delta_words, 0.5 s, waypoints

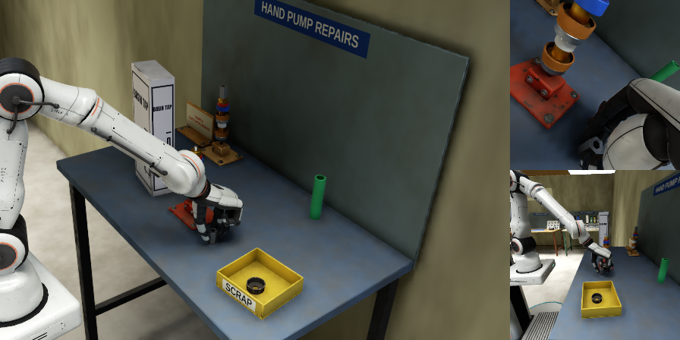R -52 948 1279, 0 100 0, 64 0 77, 16, tips 21 47 176, 33 83 178, 9 86 177, -14 57 91, -30 56 82. Camera 981, 3 50 86, 100 -7 0

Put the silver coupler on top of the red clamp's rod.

R up 14 ccw 4 close 15t502517495i499492497m499492497r500501492l500502493
